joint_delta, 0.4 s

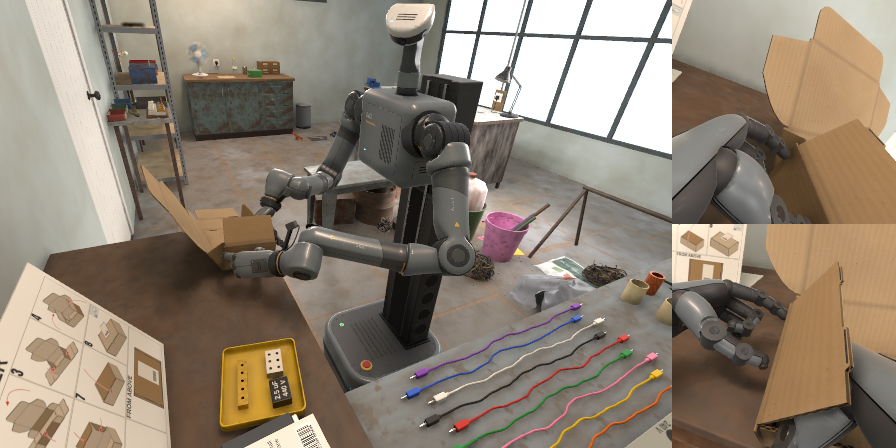R joints 15 15 -42 109 12 -67 64, 518 58 35, -7 52 -85, 100 1 -8, 78, tips 18 -22 117, 29 103 125, 6 44 75, -13 40 67. L joints 7 39 -23 108 67 -30 42, 584 103 72, 8 -90 -43, -100 -7 -3, 41, tips 17 -9 124, 27 -89 125, 6 -44 75, -13 -40 67. Torso joints 653. Base. Camera 686 892 614, -38 -78 -49, -91 41 4

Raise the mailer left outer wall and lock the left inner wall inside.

R500501497487510523488491t495505501i500504498m500500501r500500500 L511509505528489464539483t500500500i498529496m500500500r500500500 B500500500
